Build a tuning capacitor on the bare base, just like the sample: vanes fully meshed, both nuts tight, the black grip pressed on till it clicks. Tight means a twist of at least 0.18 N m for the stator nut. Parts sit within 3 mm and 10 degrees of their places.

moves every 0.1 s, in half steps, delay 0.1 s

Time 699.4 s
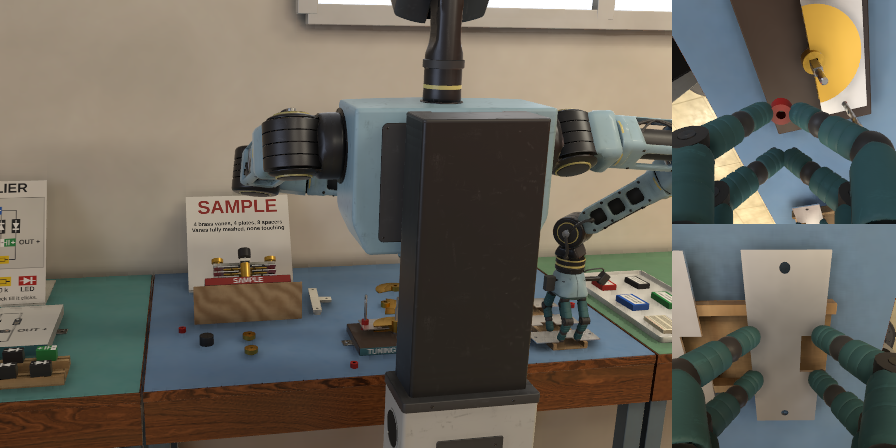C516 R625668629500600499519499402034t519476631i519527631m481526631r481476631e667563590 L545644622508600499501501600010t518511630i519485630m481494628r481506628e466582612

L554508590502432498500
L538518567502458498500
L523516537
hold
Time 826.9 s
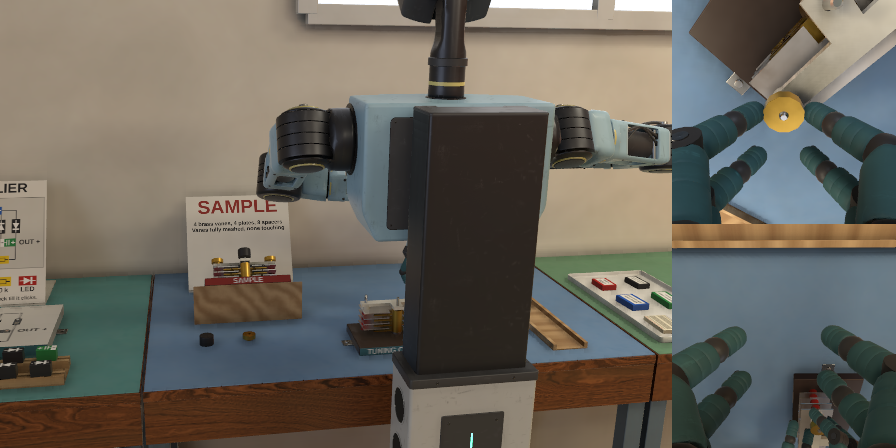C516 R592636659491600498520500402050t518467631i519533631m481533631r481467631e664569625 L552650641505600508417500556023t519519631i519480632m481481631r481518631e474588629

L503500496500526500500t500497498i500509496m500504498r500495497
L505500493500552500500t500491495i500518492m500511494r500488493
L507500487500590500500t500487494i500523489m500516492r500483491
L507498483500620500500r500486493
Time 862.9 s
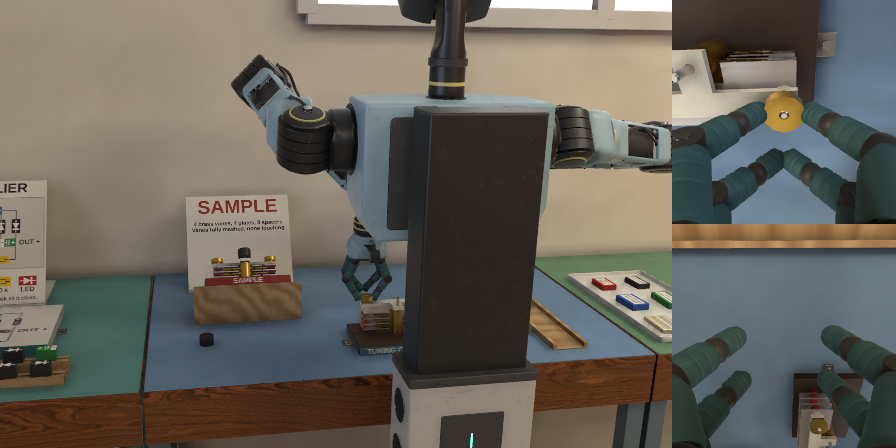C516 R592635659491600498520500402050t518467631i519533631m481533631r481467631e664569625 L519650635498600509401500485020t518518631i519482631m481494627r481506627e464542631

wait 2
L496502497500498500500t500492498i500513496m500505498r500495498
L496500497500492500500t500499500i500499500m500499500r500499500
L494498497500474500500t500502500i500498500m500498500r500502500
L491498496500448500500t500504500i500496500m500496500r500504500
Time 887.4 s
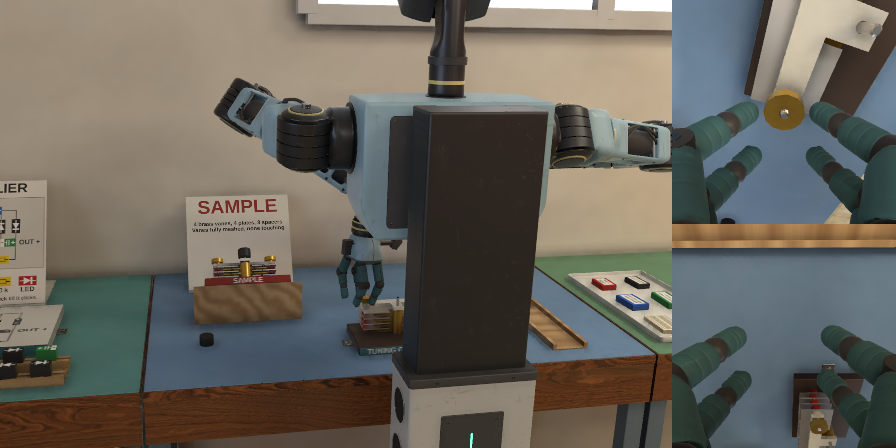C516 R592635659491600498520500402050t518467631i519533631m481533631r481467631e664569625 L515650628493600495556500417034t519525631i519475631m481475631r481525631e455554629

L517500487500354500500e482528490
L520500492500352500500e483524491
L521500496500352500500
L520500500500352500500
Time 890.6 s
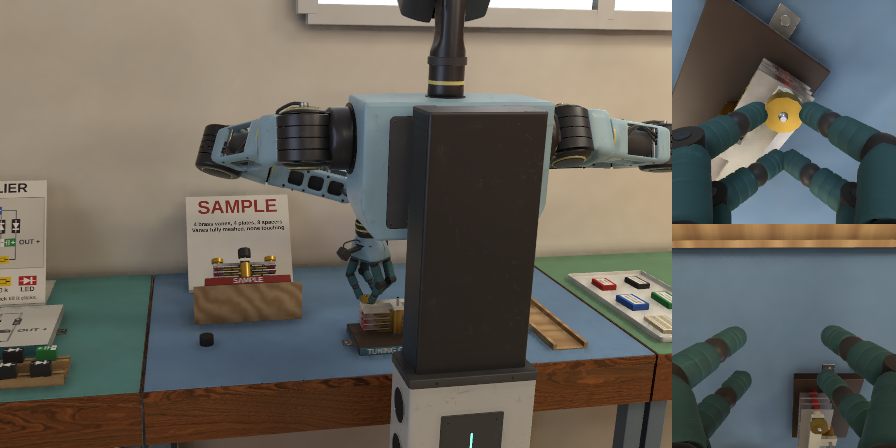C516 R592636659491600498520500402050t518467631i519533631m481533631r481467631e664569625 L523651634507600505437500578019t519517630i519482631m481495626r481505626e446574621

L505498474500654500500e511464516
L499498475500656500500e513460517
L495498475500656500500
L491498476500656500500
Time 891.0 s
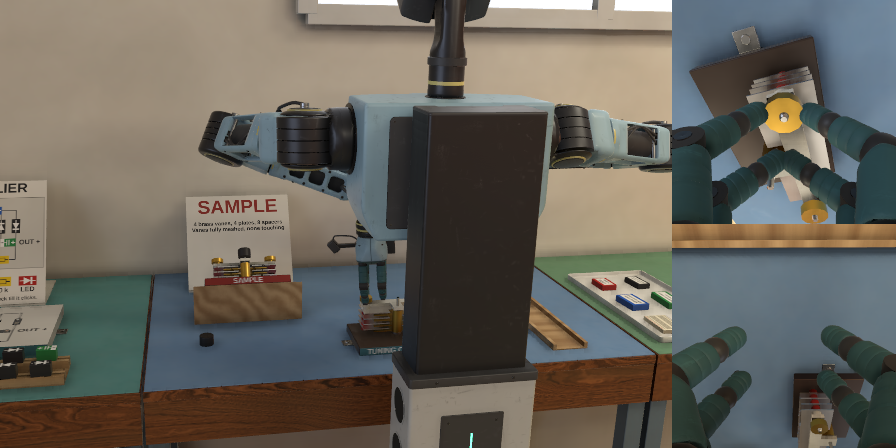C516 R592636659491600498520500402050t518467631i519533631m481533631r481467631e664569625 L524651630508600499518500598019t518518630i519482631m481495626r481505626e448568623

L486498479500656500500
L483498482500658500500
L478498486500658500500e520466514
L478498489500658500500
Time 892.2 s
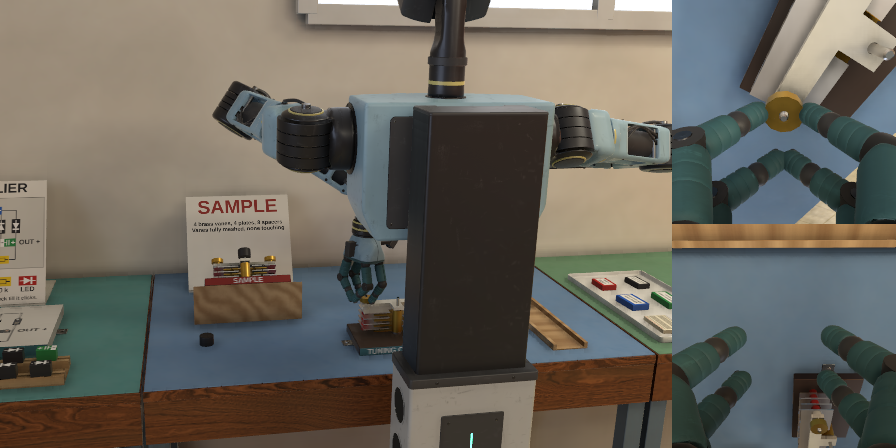C516 R592635659491600498520500402050t518467631i519533631m481533631r481467631e664569625 L516651628493600495559500420019t518517630i519482631m481495626r481505626e455555628

L492498509502588500500
L494498509502582500500
L496498509500578500500
L498498510500576500500
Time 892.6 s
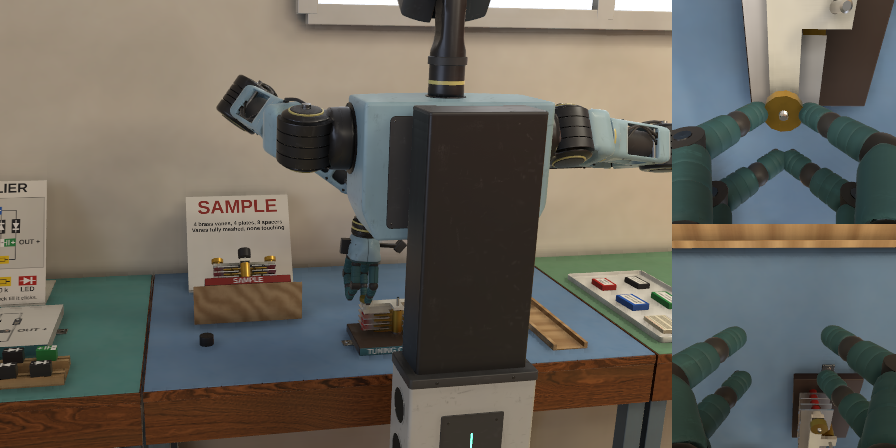C516 R592636659491600498520500402050t518467631i519533631m481533631r481467631e664569625 L515651630491600499515500401019t518517630i519482631m481495626r481505626e457552629

L498498510500576500500
L500498508500576500500
L502498509500576500500
L502498509500576500500e514480503
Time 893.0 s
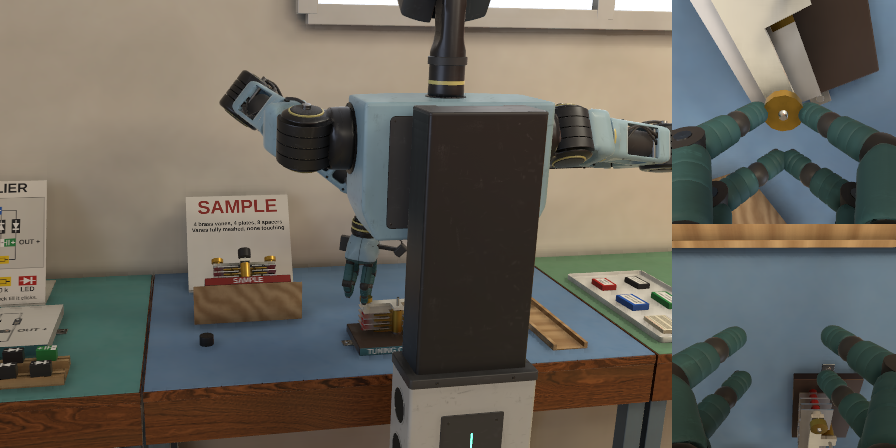C516 R592635659491600498520500402050t518467631i519533631m481533631r481467631e664569625 L515651632491600502473500404019t519517630i519482631m481495626r481505626e459550630

L505498507500576500500e516482503
L505498507500576500500
L507498505500574500500
L507498505500574498500
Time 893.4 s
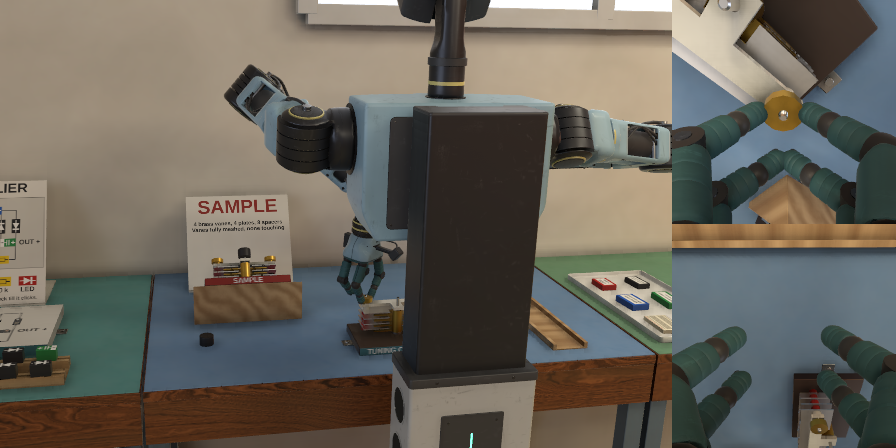C516 R592636659491600498520500402050t518467631i519533631m481533631r481467631e664569625 L516651634493600505436500423019t519517630i519482631m481495626r481505626e461547630

L507498504500576498500
L507498504500576500500
L510498502500574500500
L508500502500570500500t500477489i499536479
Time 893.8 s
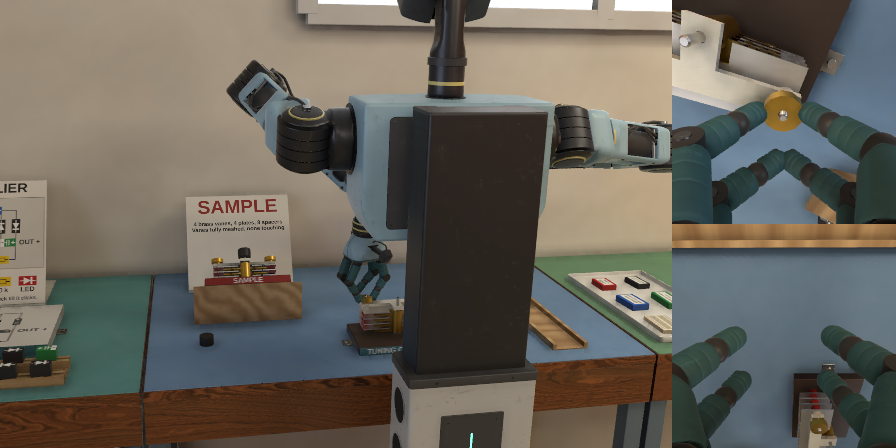C516 R592635659491600498520500402050t518467631i519533631m481533631r481467631e664569625 L517651635496600508411500455020t519517630i519481631m481495626r481505626e462545630

L506500499500550500500e512486502
hold
L500498498500512500500
L498500498500496500500
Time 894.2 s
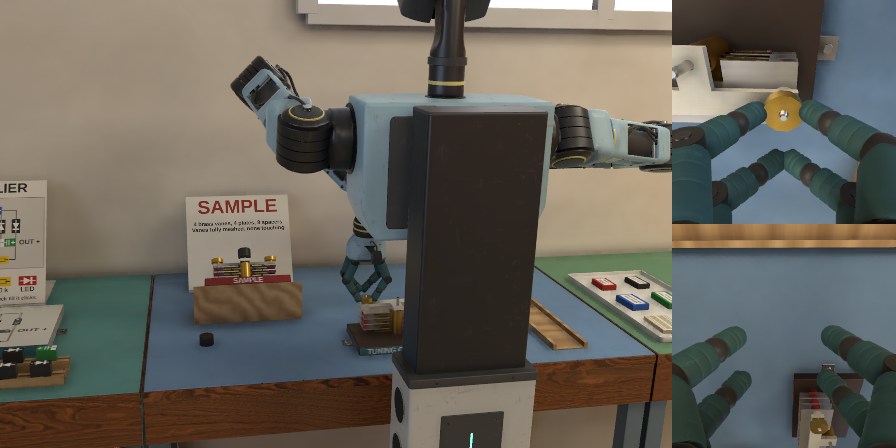C516 R592635659491600498520500402050t518467631i519533631m481533631r481467631e664569625 L518651635498600509402500479020t520517630i519481631m481495626r481505626e464543631

hold
hold
hold
hold
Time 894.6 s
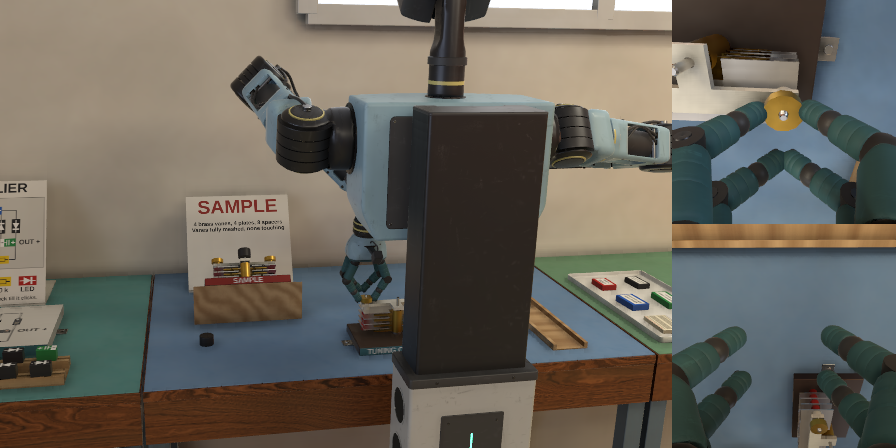C516 R592635659491600498520500402050t518467631i519533631m481533631r481467631e664569625 L518651635498600508403500476020t520517630i519481631m481495626r481505626e464543631

L498498498t499487496i500522491m500512494r500488494
Lt500499500i500502500m500501500r500499500
L498496498t500502500i500498500m500498500r500502500
Lt500504500i500496500m500496500r500504500
L498496498t499509499i500492499m500487501r500512501
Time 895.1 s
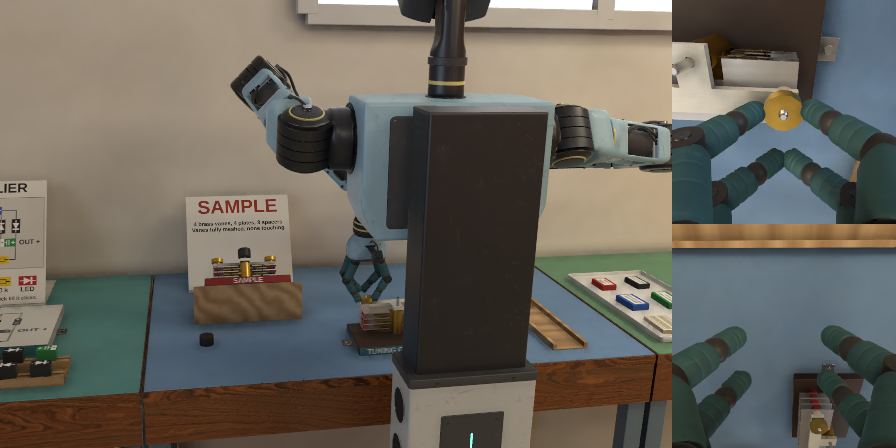C516 R592636659491600498520500402050t518467631i519533631m481533631r481467631e664569625 L518650635498600508403500476024t521519631i519479632m481494627r481507627e464543631

L498492498500498500500t499511500i500491499m500484503r500516503
L491478496500492500500t499506500i500494499m500484503r500516503
L481464494500480500500t499502501i500498500m500488503r500511503
L465460491500454500500r500507502
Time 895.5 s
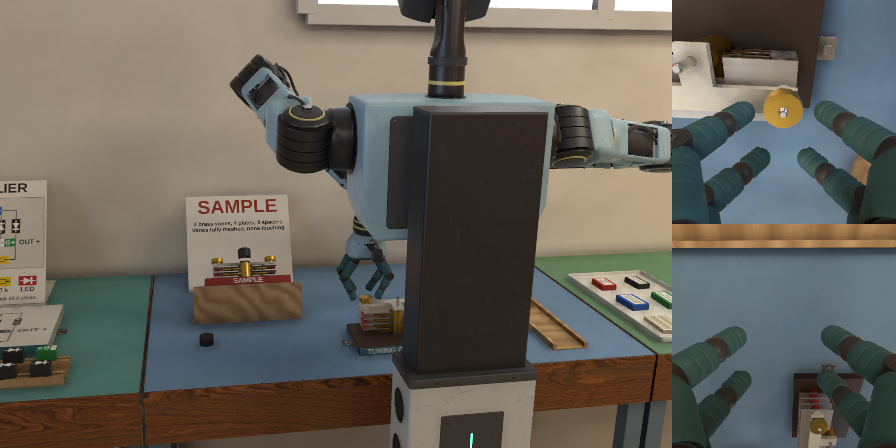C516 R592636659491600498520500402050t518467631i519533631m481533631r481467631e664569625 L518649635498600508403500475041t520529631i519471631m481480629r481520629e464542630

L452464486500426500500m500496501r500504501e441488468
L438470482500402500500e415522457
L431478478500388500500e400546448
L427484476500380500500m500499500r500501500e392562436
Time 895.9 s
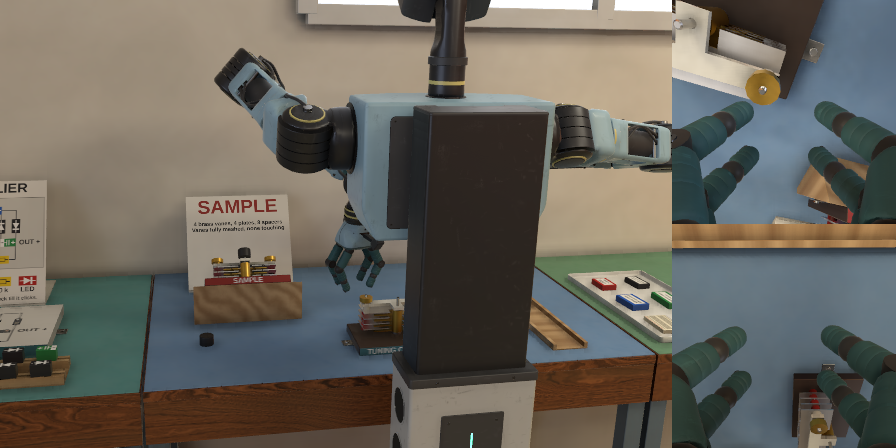C516 R592635659491600498520500402050t518467631i519533631m481533631r481467631e664569625 L511643634496600507417500445041t519528631i519471631m481473631r481527631e455540625

L428490474500376500500e405558432
L430494472500376502500e418552431
L432498470500376502500e427550426
L437500469500376502500
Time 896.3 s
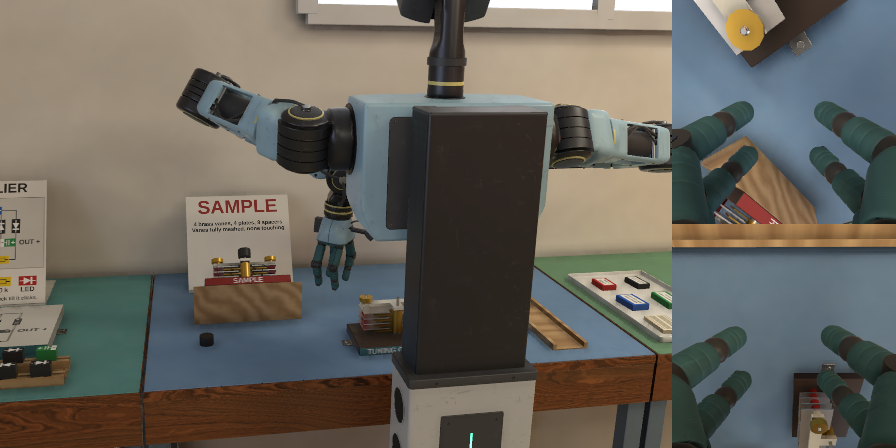C516 R592635659491600498520500402050t518467631i519533631m481533631r481467631e664569625 L500641630493600503470501405041t519528631i519472631m481472631r481528631e439549615

L437502469500376502500
L441504470500376502500e450534421
L445506471500376500500e455538416
L446508473500376500500e462532415
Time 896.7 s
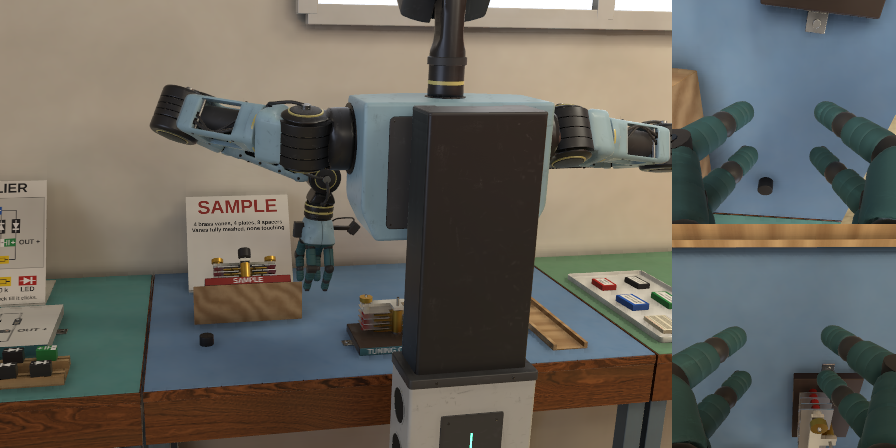C516 R592635659491600498520500402050t518467631i519533631m481533631r481467631e664569625 L490641625493600497538500407041t519528631i519472631m481472631r481528631e429555602

L448508475498376500500
L449510478498376502500
L451512480498376502500
L452514483500376502500
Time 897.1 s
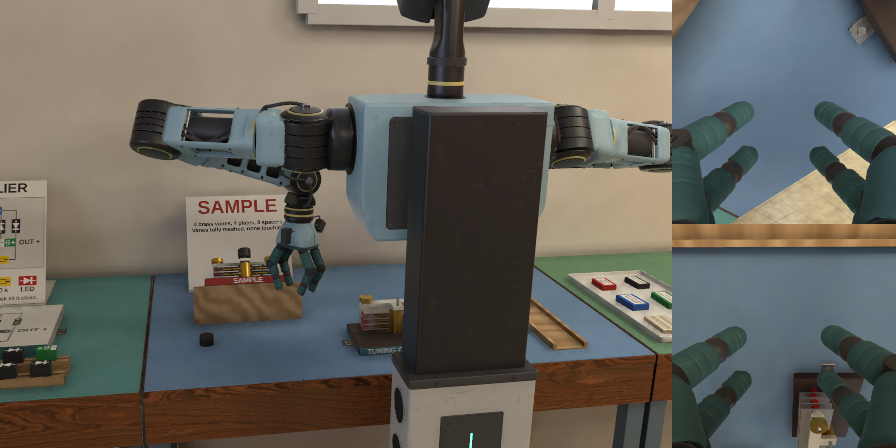C516 R592635659491600498520500402050t518467631i519533631m481533631r481467631e664569625 L481642621497600493588499453041t519528631i519472631m481472631r481528631e423560588

L452514486500376502500
L453514489500378502500
L453516493500378500500
L450518496500378500500
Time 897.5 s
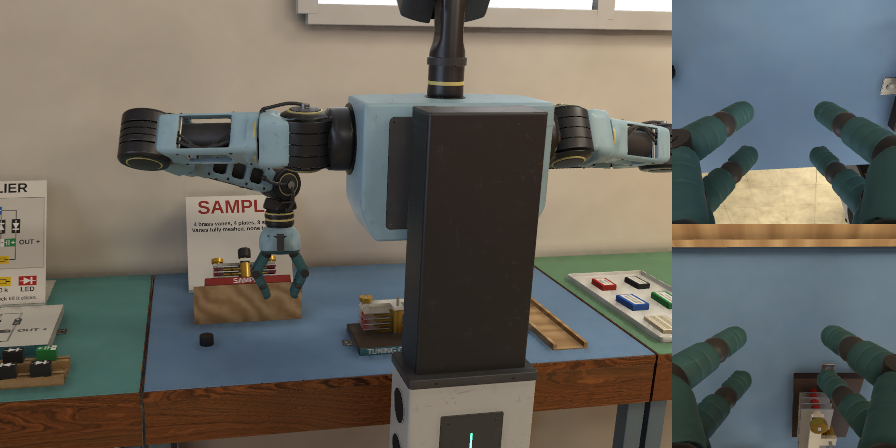C516 R592635659491600498520500402050t518467631i519533631m481533631r481467631e664569625 L474645619502600491598500520041t519528631i519472631m481472631r481528631e420562575

L447520500500376500500
L445520501500376502500
L442522503500376502500
L440524505500376502500
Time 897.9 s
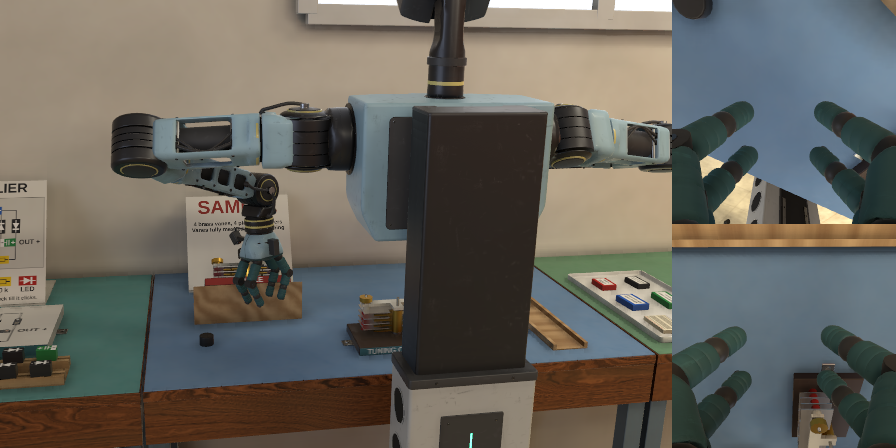C516 R592635659491600498520500402050t518467631i519533631m481533631r481467631e664569625 L465648619508600495556500583041t519528631i519472631m481472631r481528631e420563563

L436526506500376500500
L432528505500376500500
L430530505500378500500
L430532505500384502500
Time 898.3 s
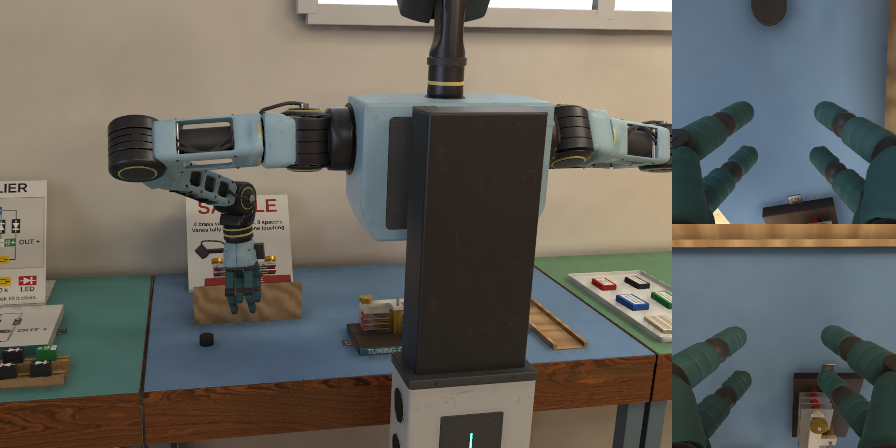C516 R592635659491600498520500402050t518467631i519533631m481533631r481467631e664569625 L456652620509600500498500600041t519528631i519472631m481472631r481528631e421563558

L432532503500396502500
L439534500500422502500
L448532496500450500500
L466522495
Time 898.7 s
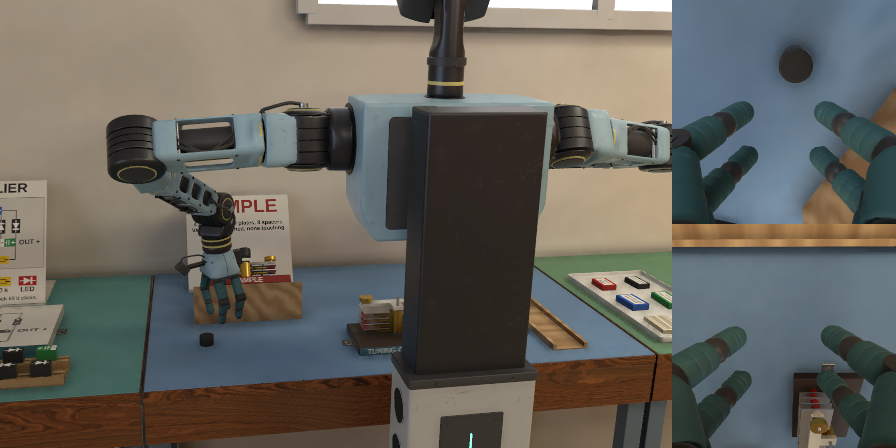C516 R592635659491600498520500402050t518467631i519533631m481533631r481467631e664569625 L444658621508600505442500582041t519528631i519472631m481472631r481528631e421563556

L482512497
hold
hold
hold
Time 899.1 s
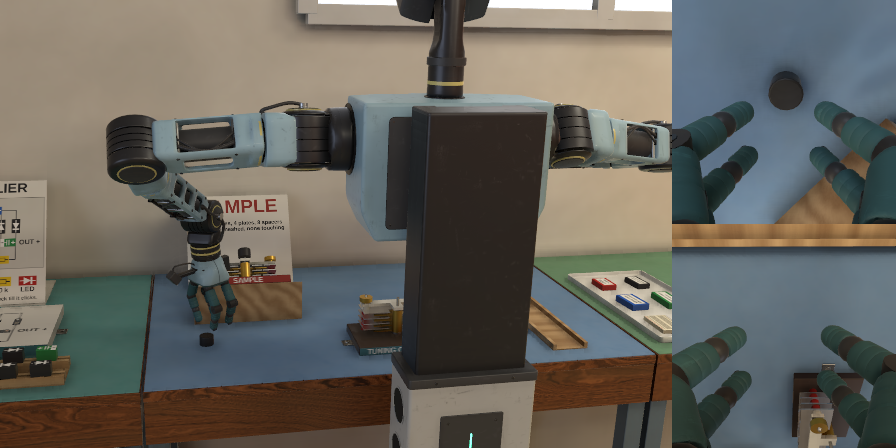C516 R592635659492600498520500402050t518467631i519533631m481533631r481467631e664569625 L440661621507600506434501575041t519528631i519472631m481472631r481528631e421563556

hold
hold
L502498498
L504498499
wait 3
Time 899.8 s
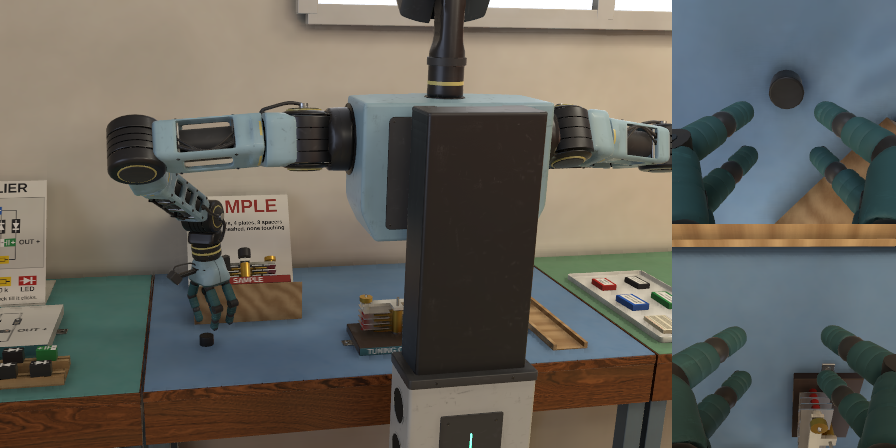C516 R592635659492600498520500402050t518467631i519533631m481533631r481467631e664569625 L440661621507600506434500575041t519528631i519472631m481472631r481528631e421563556

hold
L500506500
L498514500
L498524500
L498532498
L500536498
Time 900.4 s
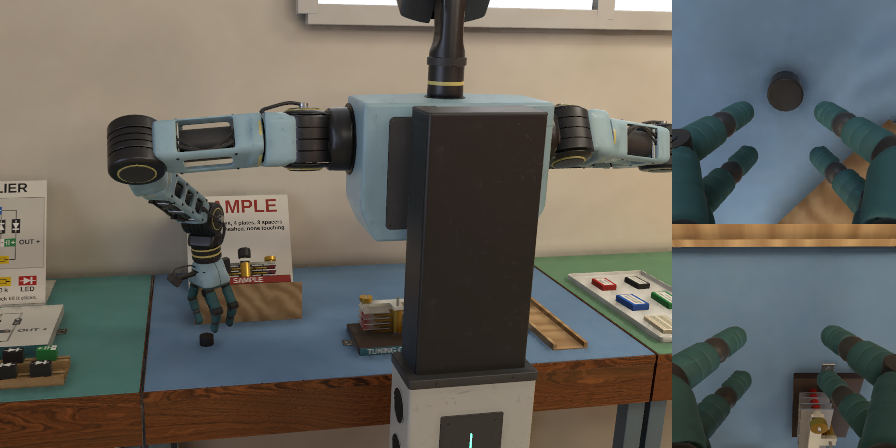C516 R592635659492600498520500402050t518467631i519533631m481533631r481467631e664569625 L440662621507600506434501575041t519528631i519472631m481472631r481528631e421563558

L500536498
L500528498502500502500
L500522498
hold
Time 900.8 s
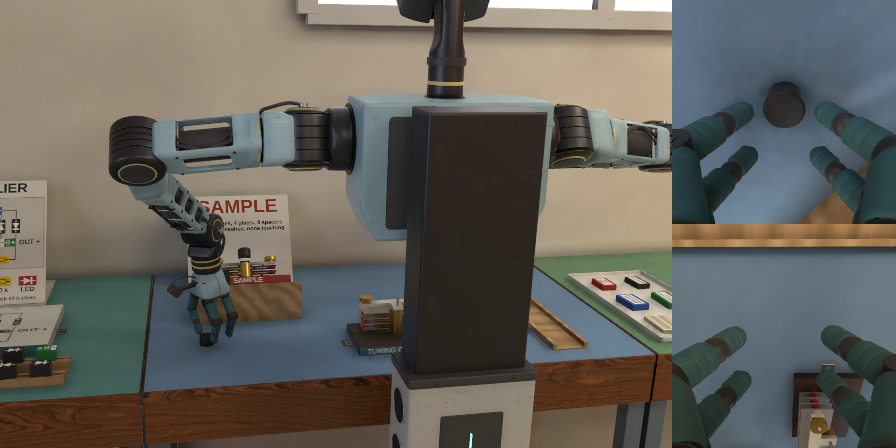C516 R592635659492600498520500402050t518467631i519533631m481533631r481467631e664569625 L440668621507600506434501575041t519528631i519472631m481472631r481528631e421564561

hold
hold
hold
Lt500494500i500506500m500506500r500494500
L502500498500502500500t500488500i500512500m500512500r500488500
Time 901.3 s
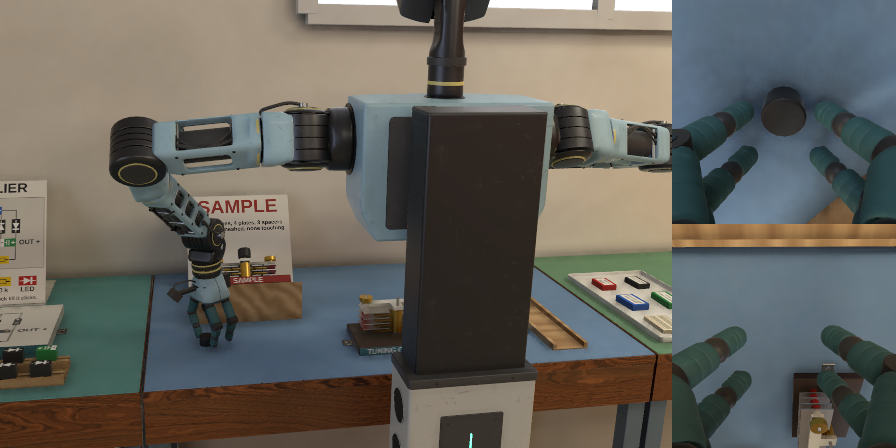C516 R592635659492600498520500402050t518467631i519533631m481533631r481467631e664569625 L440670621506600506434500575041t519528631i519472631m481472631r481528631e421565562

L502500498500500500500t500487500i500512500
Lt500487500i500512500m500512500r500488500
L500498498500498500500t500495498i500508497m500505498r500495498
L500496498t500487493i500522490m500516492r500484492
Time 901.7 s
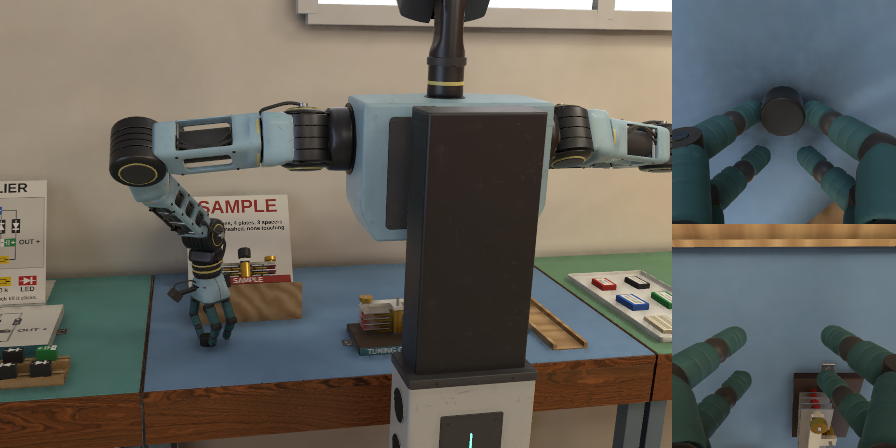C516 R592635659492600498520500402050t518467631i519533631m481533631r481467631e664569625 L440670621506600506434500575025t519519632i519478632m481483631r481517631e421565562

L502484498t500479489i500535481m500525485r500475485
L510468500t500476488i500537479m500526484r500474484
L536448503t499475489i500538479m500520488r500480488
L568434507t499476489
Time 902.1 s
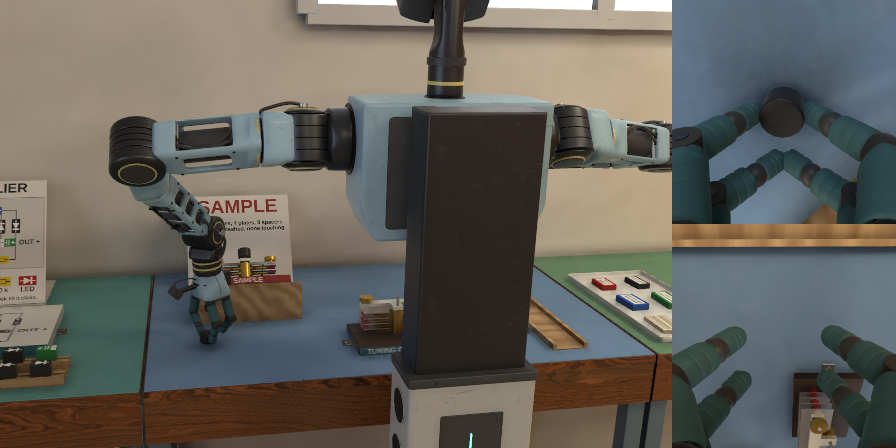C516 R592635659492600498520500402050t518467631i519533631m481533631r481467631e664569625 L440668621506600506434500575023t519518630i519479631m481495626r481505626e421564561

L604426510
L630426513
L648432515
L658438517e498506595
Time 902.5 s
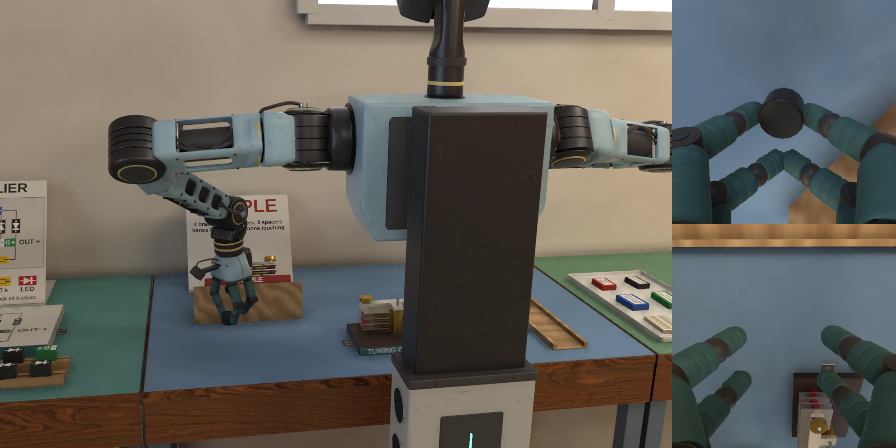C516 R592635659492600498520500402050t518467631i519533631m481533631r481467631e664569625 L454657623506600506434499575022t518517630i519479631m481495626r481505626e421563561

L662446518
L664452518
L664460516
L666464516e557514674
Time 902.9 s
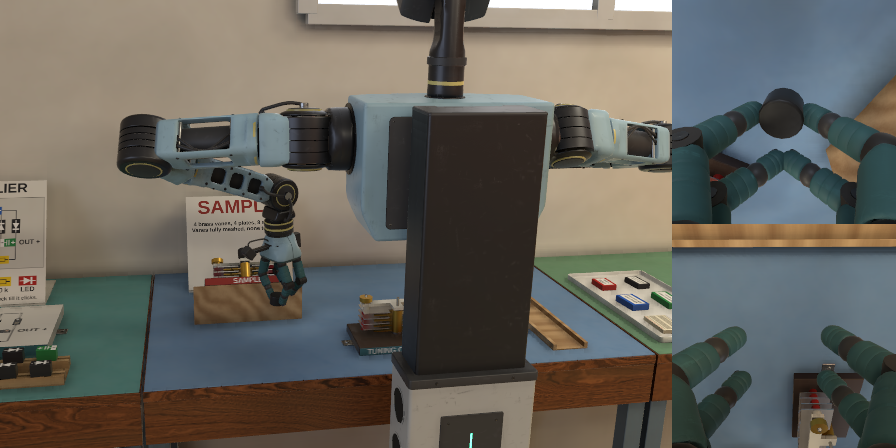C516 R592635659492600498520500402050t518467631i519533631m481533631r481467631e664569625 L479648626506600506434499575022t518517630i519479631m481495626r481505626e421565578

L668470515e579514677
L670474517e603518671
L672480517e622522656
L670488515e635530634
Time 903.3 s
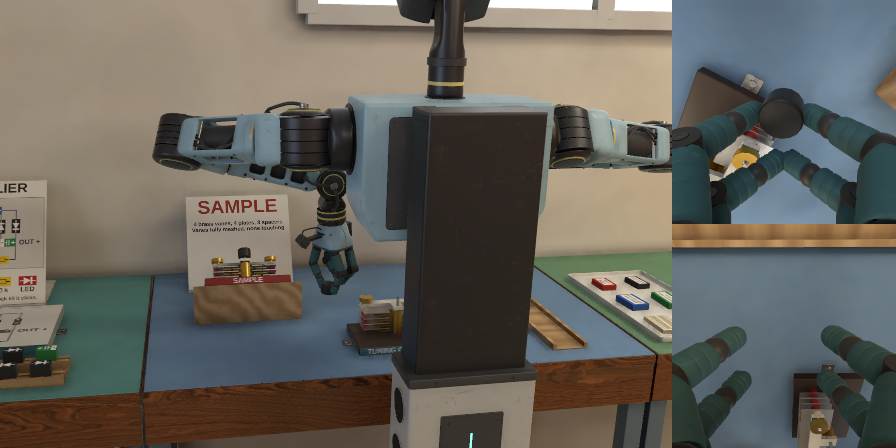C516 R592635659492600498520500402050t518467631i519533631m481533631r481467631e664569625 L506643629505600506434499575022t518517630i519479631m481495626r481505626e432567606

L662496514e639528611
L646504512t501477490i499538479
L618510509
L586512507
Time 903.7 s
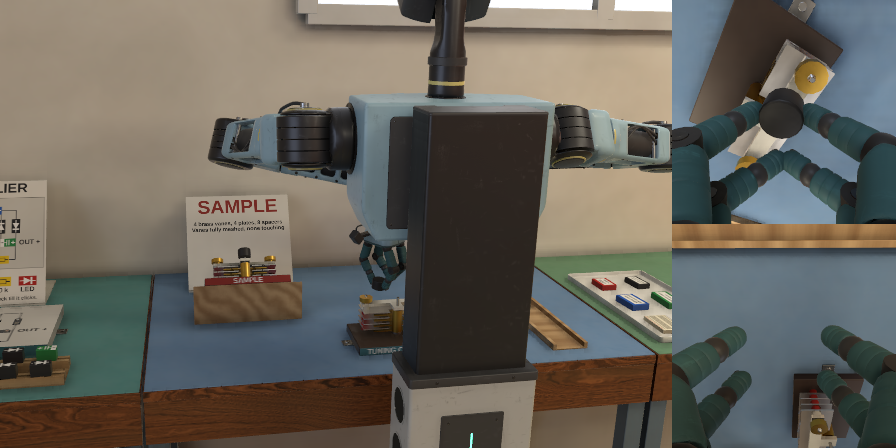C516 R592636659492600498520500402050t518467631i519533631m481533631r481467631e664569625 L532642632505600505434499575022t518517630i519479631m481495626r481505626e454572627

L550510504
hold
hold
hold
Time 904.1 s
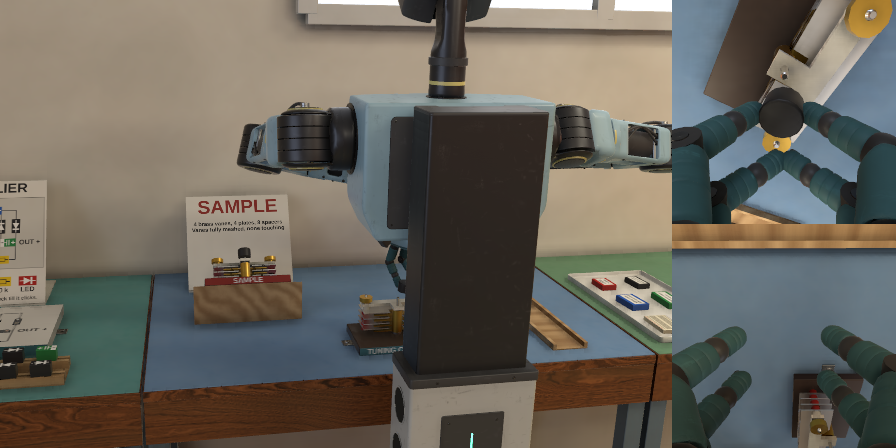C516 R592636659491600498520500402050t518467631i519533631m481533631r481467631e664569625 L543643633506600506434499575022t519518630i519479631m481495626r481505626e465574631

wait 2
Li499538478
hold
L496500497
hold
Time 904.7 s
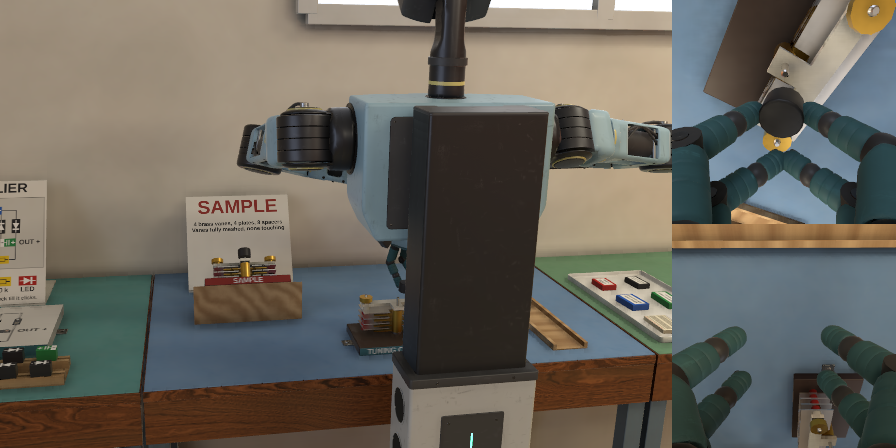C516 R592636659491600498520500402050t518467631i519533631m481533631r481467631e664569625 L543644633506600506434500575022t519518630i519479631m481495626r481505626e465575631

L496500497
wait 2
L488502489
L479502482
L474504477
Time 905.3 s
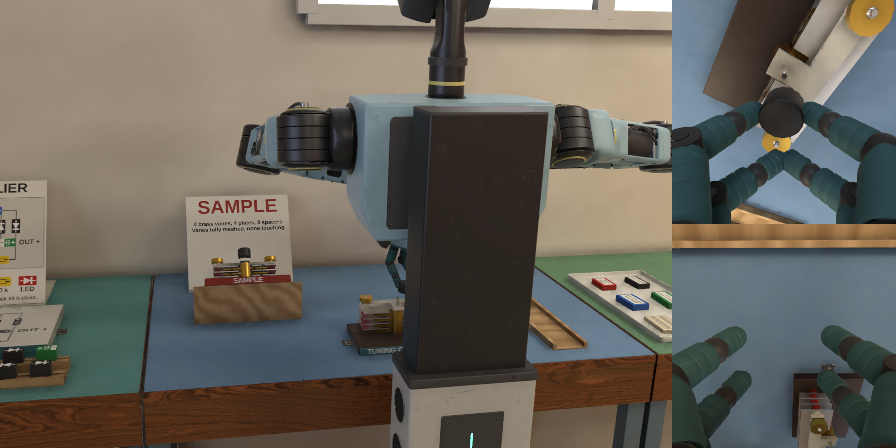C516 R592636659491600498520500402050t518467631i519533631m481533631r481467631e664569625 L543644633506600506434500575022t519518630i519479631m481495626r481505626e464575631

L478506479
L486508487
L493510493
L497512495
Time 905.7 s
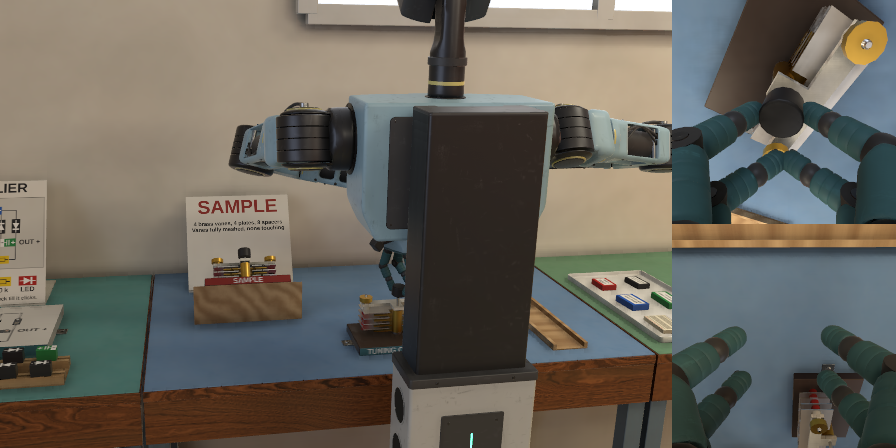C516 R592635659491600498520500402050t518467631i519533631m481533631r481467631e664569625 L539645630506600506434500575022t519518630i519479631m481495626r481505626e461575629

L498512498
hold
hold
hold
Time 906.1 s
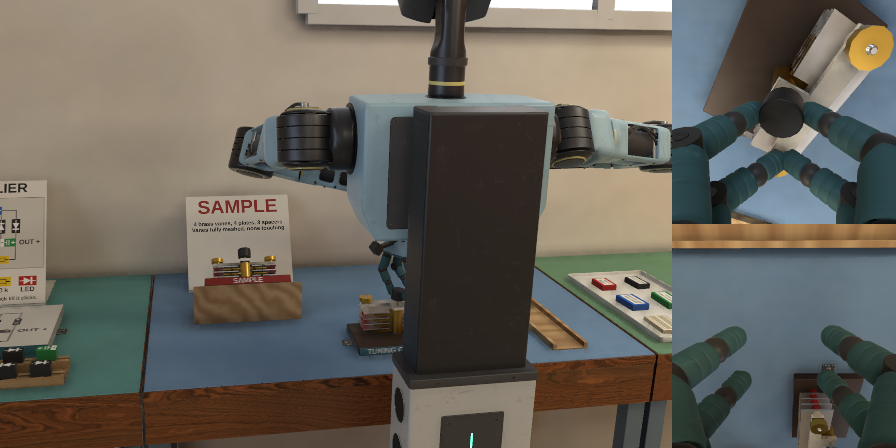C516 R592636659491600498520500402050t518467631i519533631m481533631r481467631e664569625 L539647630506600506434500575022t519518630i519479631m481495626r481505626e461576629

hold
hold
L498504498
L498510498
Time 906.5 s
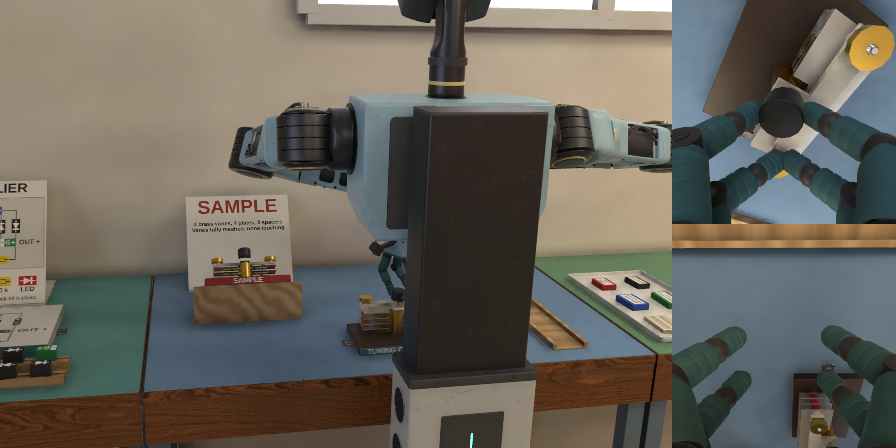C516 R592635659491600498520500402050t518467631i519533631m481533631r481467631e664569625 L539647630506600506434500575022t519518630i519479631m481495626r481505626e461576629

L498512498t500478491i499538478
L498512498
L498512498
L498512498
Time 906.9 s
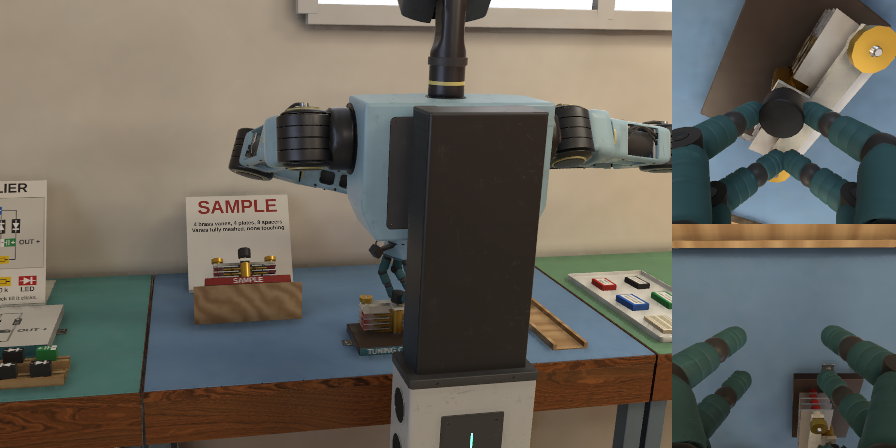C516 R592635659491600498520500402050t518467631i519533631m481533631r481467631e664569625 L539648630506600506434500575022t519518630i519479631m481495626r481505626e461577629

L498510498i499538477
L498510498i499537478
L498510498
hold
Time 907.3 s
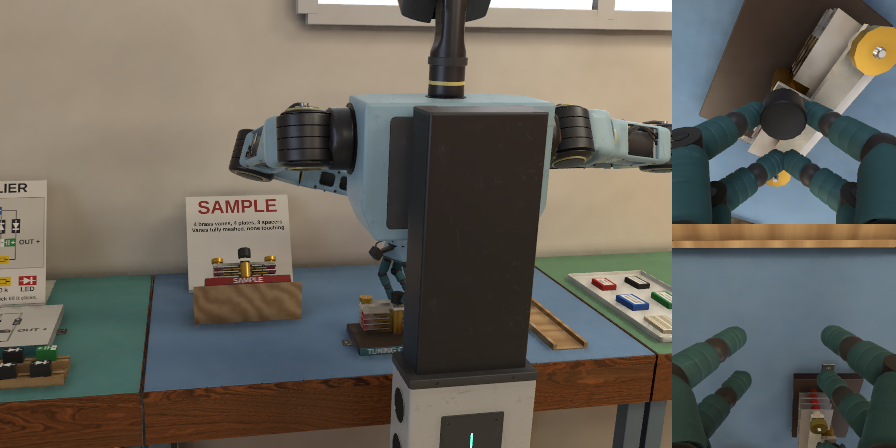C516 R592635659491600498520500402050t518467631i519533631m481533631r481467631e664569625 L539649630506600506434500575021t519518630i519481630m481495626r481505626e461577629

hold
hold
L498506498t500482493i499529486m500515491r500485491
L498504498t500494498i500510496m500505497r500495497
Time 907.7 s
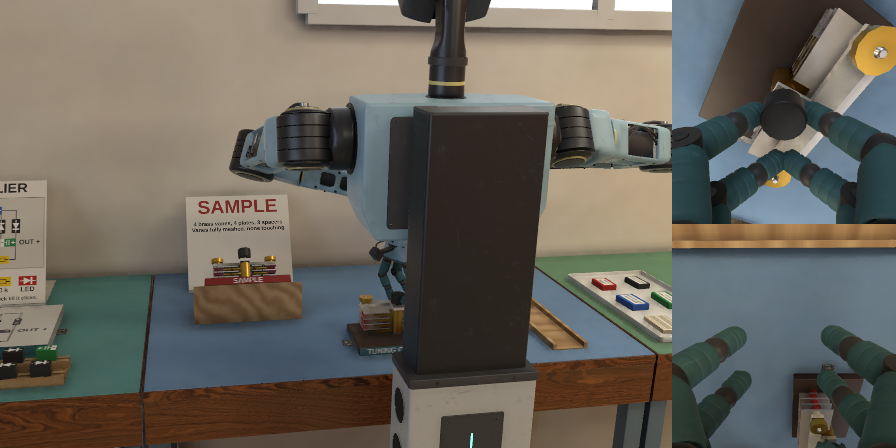C516 R592636659491600498520500402050t518467631i519533631m481533631r481467631e664569625 L539649630506600506434500575021t519518630i519481630m481495626r481505626e462577629

Lt500501500i500499500m500499500r500501500
L498502498t500503500i500497500m500497500r500503500
Lt500505500i500495500m500495500r500505500
L498498498t500518500i500482500m500478503r500522503
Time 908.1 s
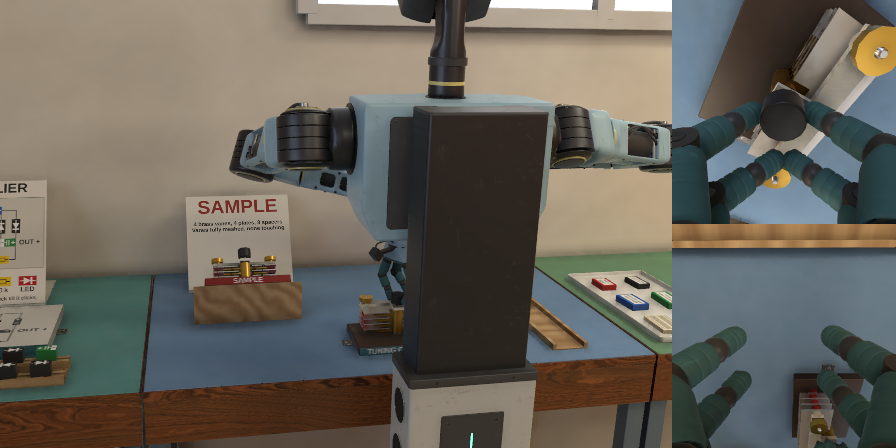C516 R592636659491600498520500402050t518467631i519533631m481533631r481467631e664569625 L539650630506600506434500575027t519521631i519478630m481492626r481508626e461578629

L498494498t500521500i500478500m500471504r500529504
L498486498t500515500i500485500m500473504r500527504
L498472498i500493500
L494454499500502500500m500491501r500509501
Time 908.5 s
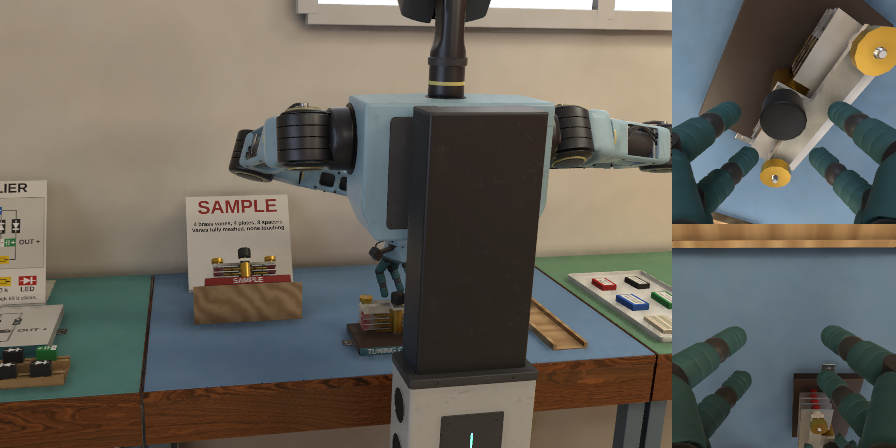C516 R592635659491600498520500402050t518467631i519533631m481533631r481467631e664569625 L539649630506600506434500575063t519539631i519461631m481469630r481531630e461577629

L481428502500518500500e474454499
L462408507500536500500e455434491
L436402512500562500500
L413408516500584500500m500499500r500501500
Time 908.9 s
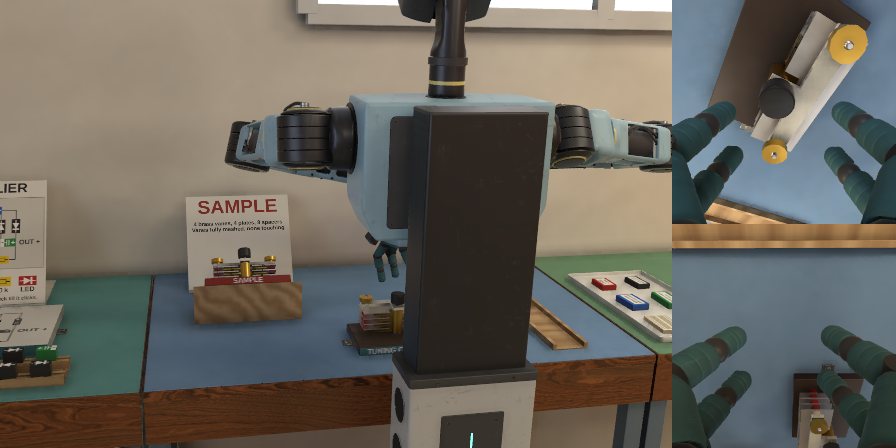C516 R592635659491600498520500402050t518467631i519533631m481533631r481467631e664569625 L537639631507600506440500580065t519540631i519459631m481461631r481539631e458571629

L396426520500598500500
L386446522500604500500
L386470520500602500500
L392492520500592502500
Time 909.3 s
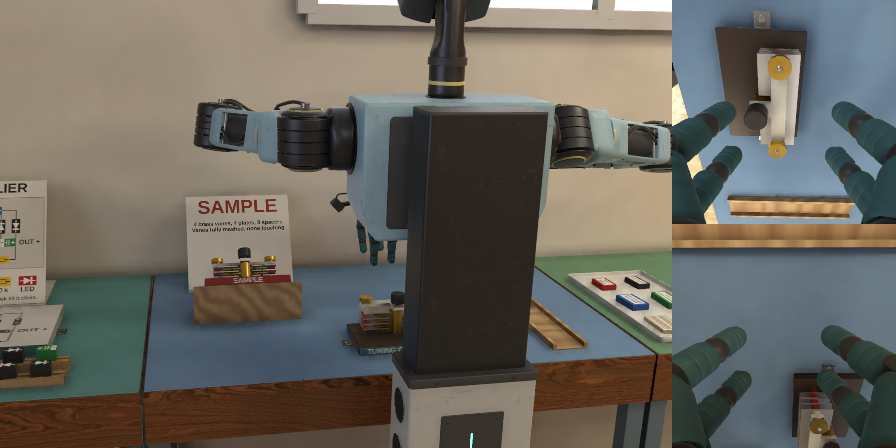C516 R592635659491600498520500402050t518467631i519533631m481533631r481467631e664569625 L522627634509600502484499599065t519540631i519459631m481460631r481540631e443561620

L411510515500570502500
L435522512500546502500
L462520507500524502500
L481512502
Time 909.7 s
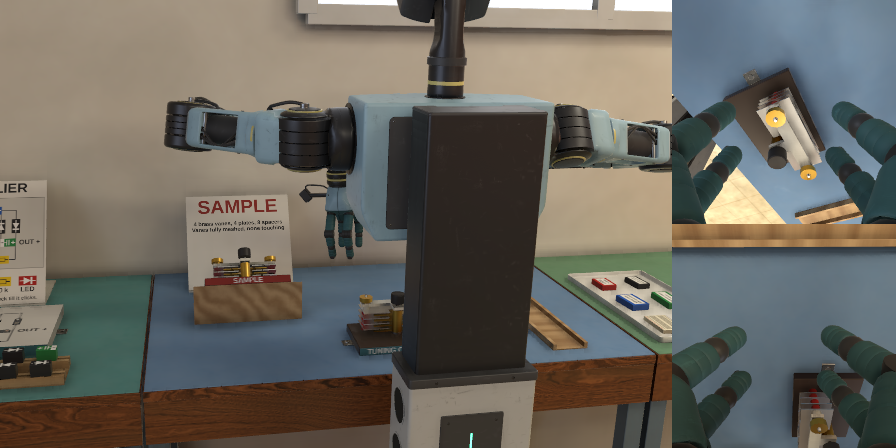C516 R592635659491600498520500402050t518467631i519533631m481533631r481467631e664569625 L507627637509600498527500596065t519540631i519459631m481460631r481540631e433560608

hold
hold
L500498498500500500500
hold
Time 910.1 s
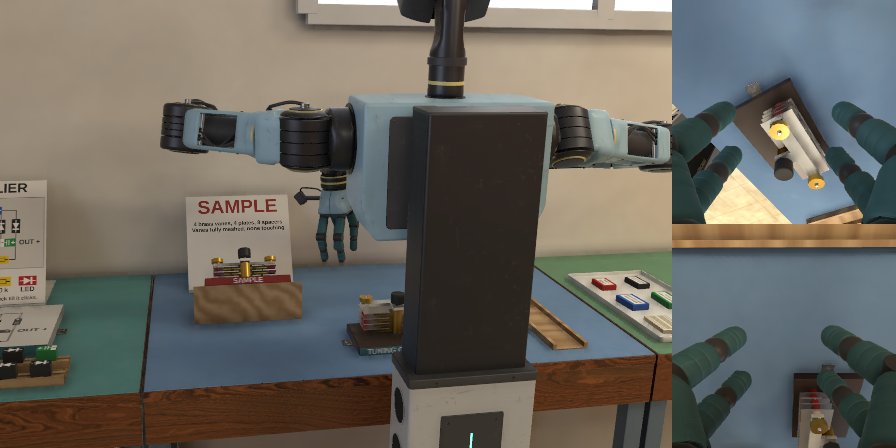C516 R592635659491600498520500402050t518467631i519533631m481533631r481467631e664569625 L505628637508600497532500595065t519540631i519459631m481460631r481540631e432561607

hold
L498500498
hold
hold
